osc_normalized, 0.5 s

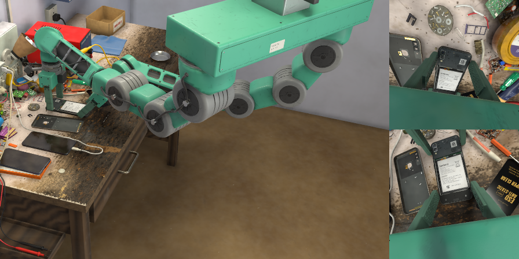R 561 259 12, 51 39 -77, 61 -79 0, 72. L 650 326 15, 0 0 -100, 61 -79 0, 70. Base. Camera -780 998 1051, 58 -56 -59, -64 -76 8

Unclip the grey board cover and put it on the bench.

[0.000, 0.000, 0.000, 0.000, 0.000, 0.000, -0.19, -0.034, -0.005, -0.093, -0.002, 0.017, 0.000, -0.35, 0.000, 0.000, 0.000]
